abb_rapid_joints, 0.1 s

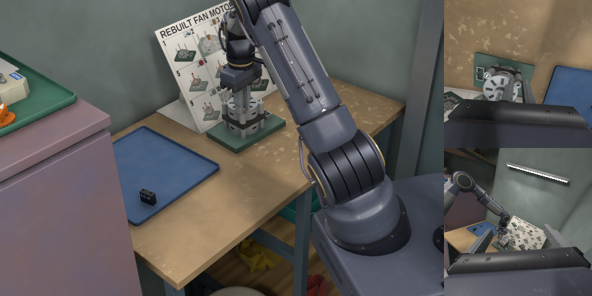R joints 11 -26 5 119 71 62 62, 349 -122 489, 55 83 -7, 78 -48 39, 110. L joints 1 35 -4 86 -21 59 -137, 521 264 112, 0 0 -100, -58 81 0, 16. Torso joints 570. Base. Camera -668 588 857, 80 -18 -58, -25 -97 -5
T_ROB_R: MoveAbsJ [10.7,-25.7,4.7,119.3,70.6,61.5,62.4], vmax, fine, tool0;
T_ROB_R: g_MoveTo 110.0;
T_ROB_L: MoveAbsJ [0.9,35.4,-3.5,86.5,-21.1,58.6,-136.9], vmax, fine, tool0;
T_ROB_L: g_MoveTo 15.9;
Set_torso [569.7];
Set_base [0.0,0.0,0.0];

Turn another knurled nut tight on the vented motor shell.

T_ROB_L: MoveAbsJ [-2.0,35.5,-8.1,86.3,-18.0,58.1,-117.8], vmax, fine, tool0;
T_ROB_L: g_MoveTo 30.9;
Set_base [0.0,0.1,0.0];
